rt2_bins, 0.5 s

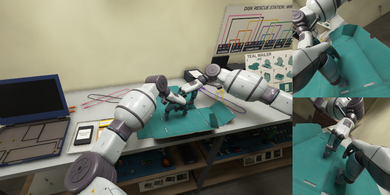R 882 -26 33, 1 27 -96, 1 96 27, 26, tips 25 26 134, 25 91 135, 9 55 93. L 802 46 22, 0 0 -100, -9 100 0, 58, tips 21 -5 153, 21 -112 154, 8 -54 93. Base. Camera 249 325 586, 80 -16 -58, -21 -98 -2

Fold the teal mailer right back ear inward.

0 127 117 159 128 128 128 194 127 127 127 128 128 128 128 128 128 128 128 128 128 128 128 123 128 128 128 128 128 128 128 128 128 128 128 128
